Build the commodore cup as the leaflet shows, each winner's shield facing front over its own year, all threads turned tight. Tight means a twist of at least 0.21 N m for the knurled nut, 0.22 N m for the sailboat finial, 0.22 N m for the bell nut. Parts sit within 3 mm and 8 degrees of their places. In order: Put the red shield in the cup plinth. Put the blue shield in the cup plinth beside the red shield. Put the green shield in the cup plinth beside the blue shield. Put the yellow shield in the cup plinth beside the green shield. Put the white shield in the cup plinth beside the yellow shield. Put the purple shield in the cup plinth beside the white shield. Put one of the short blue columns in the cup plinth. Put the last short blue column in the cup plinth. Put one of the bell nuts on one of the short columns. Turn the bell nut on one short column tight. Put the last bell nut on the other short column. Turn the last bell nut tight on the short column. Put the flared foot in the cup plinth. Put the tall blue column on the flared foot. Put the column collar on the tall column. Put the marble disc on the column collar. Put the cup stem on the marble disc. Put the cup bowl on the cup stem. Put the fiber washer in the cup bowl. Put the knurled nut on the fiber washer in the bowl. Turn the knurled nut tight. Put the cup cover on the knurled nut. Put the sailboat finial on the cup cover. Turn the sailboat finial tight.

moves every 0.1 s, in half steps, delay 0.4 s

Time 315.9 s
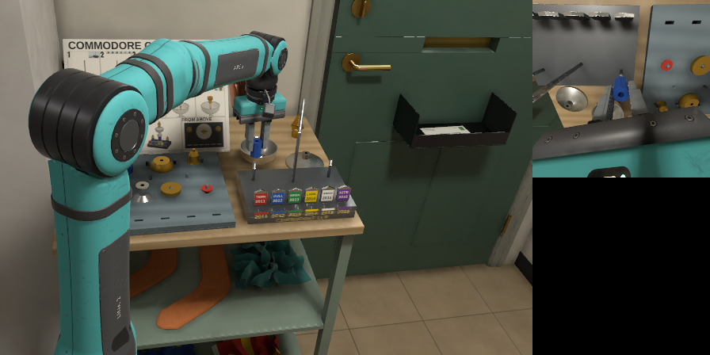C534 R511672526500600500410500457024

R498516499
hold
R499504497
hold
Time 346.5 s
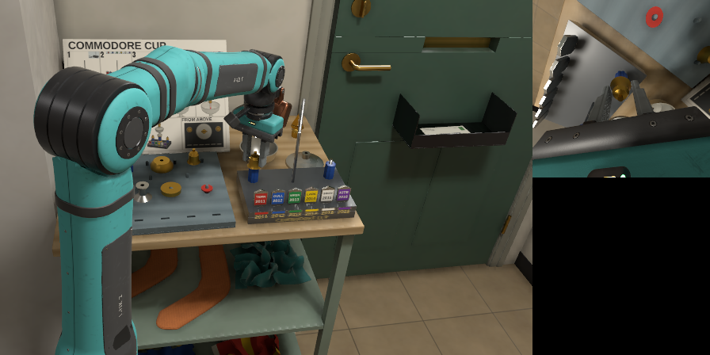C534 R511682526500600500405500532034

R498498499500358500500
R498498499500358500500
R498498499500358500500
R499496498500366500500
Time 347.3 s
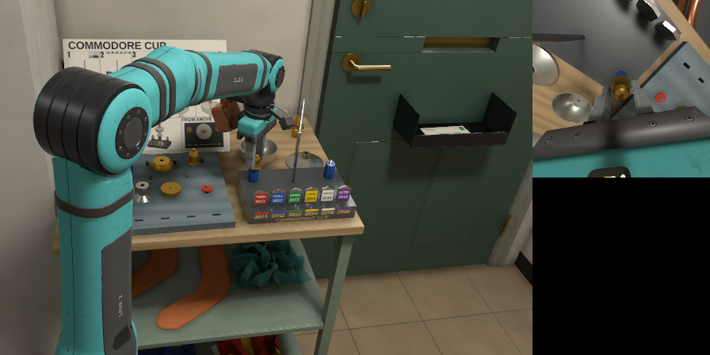C534 R511682526500600501473501404034

R498498498500622500500
R498498499500638502500
R497498499501642502500
R499498498501642502493
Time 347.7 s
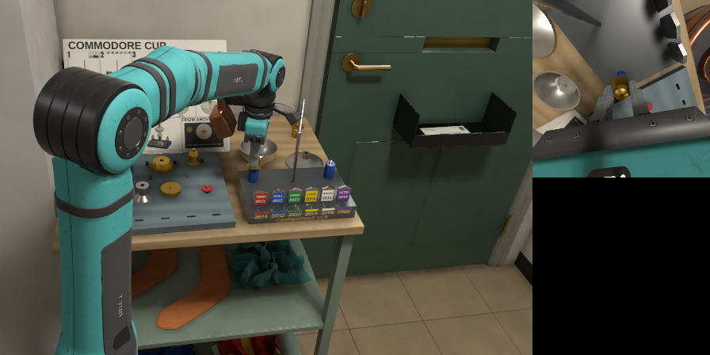C534 R511682526500600501476501403025

R499498499500642500504
R498498499500642500500
R498498499500642500500
R498498498500642500500
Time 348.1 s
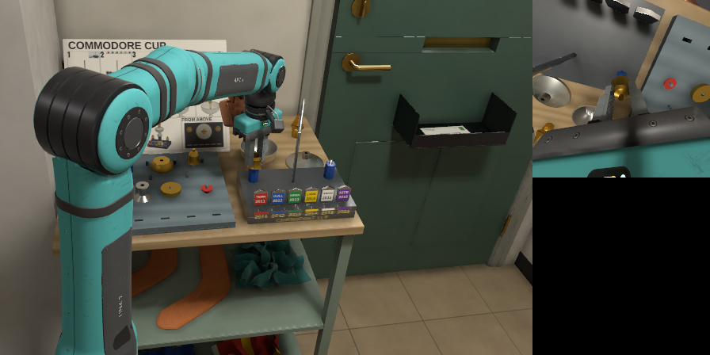C534 R511682526500600500414500450025

R498498498500642500500
R498498499500634500500
R497498499500596500500
R497498500500546500510
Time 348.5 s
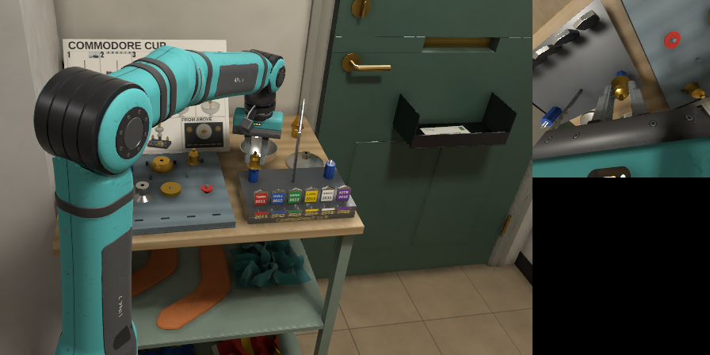C534 R511682526500600500404500528025

R497498500500474500509
R498498499500416500500
R498498499500378500500
R497498497500362500500
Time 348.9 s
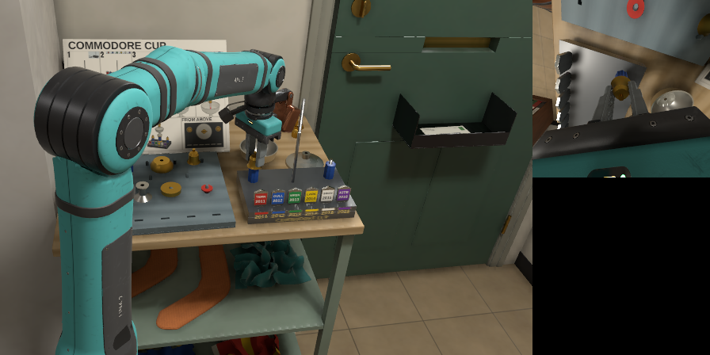C534 R511682526500600500437500578031

R498498497500358500500
R499498498500358500500
R500496498500358500500
R500496498500358500500
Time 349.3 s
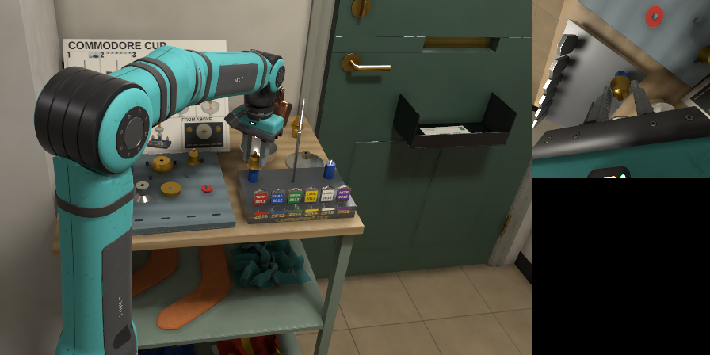C534 R511682527500600500405500533034

R499496498500358500500
R498498499500358500500
R498498499500358500500
R499498498500366500500
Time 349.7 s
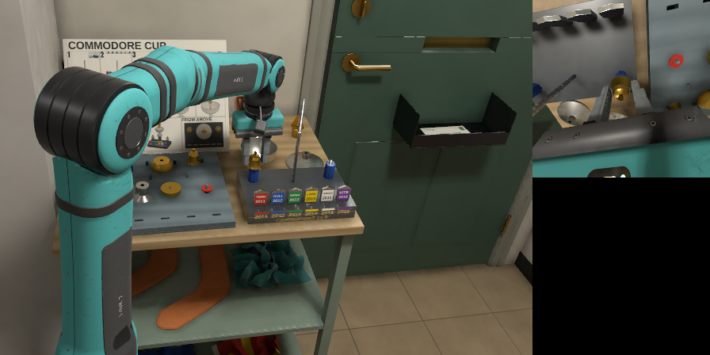C534 R511682527500600500412500453034

R499498498500404500500
R498498499500456500493
R498498498500528500500
R498498498500586500493
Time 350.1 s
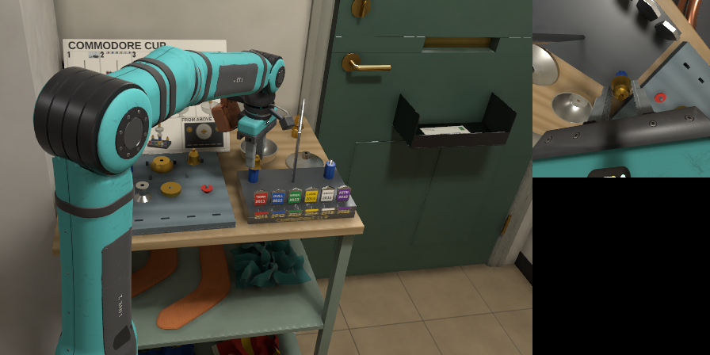C534 R511682526500600500473501404034

R500496498500622500500
R500496498500638500500
R499498498500640500500
R499498498500642500493
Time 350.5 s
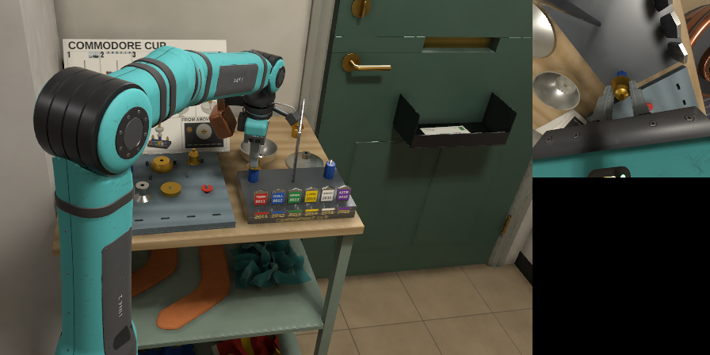C534 R511682526500600500475501403025

R499498499500642500504
R498498499500642500500
R499498497502642501500
R498498498500642502500
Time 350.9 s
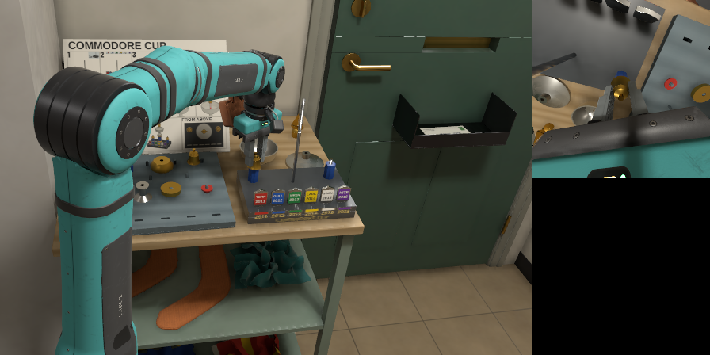C534 R511682527500600500414500450025

R498498498500642502500
R498496499501634502500
R496496497500596500500
R496496498500552500500
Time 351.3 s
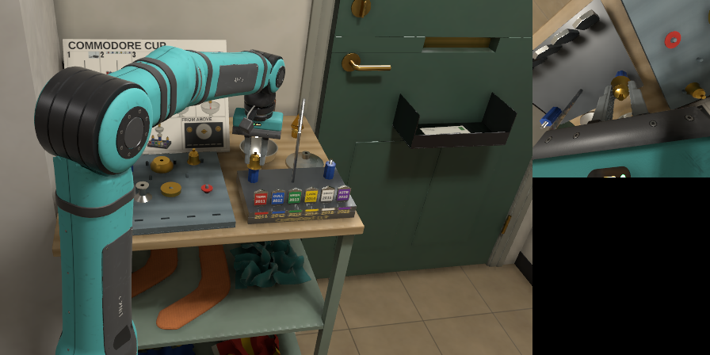C534 R511682527500600500404500528025

hold
hold
hold
hold
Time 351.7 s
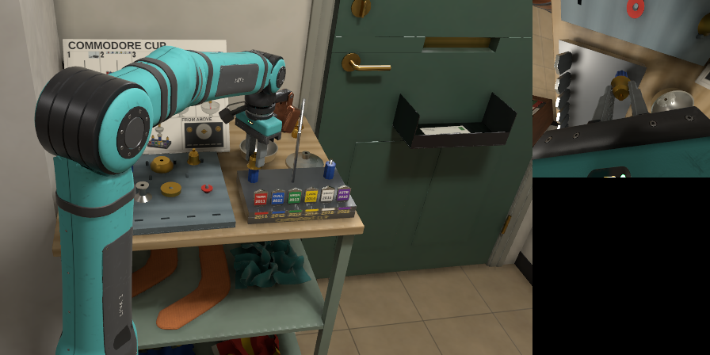C534 R511682526500600500438500578025

R497496498500456500510
R497496498500410500509
R497496497500372500500
R499498499500360500500
R499498498500358500500
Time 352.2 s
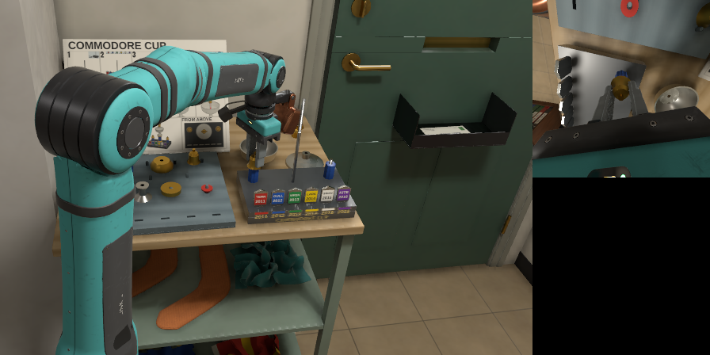C534 R511682526500600500439500579025

R499498498500358500500
R500498498500358500500
R498498500500358500500
R498498499500358500500
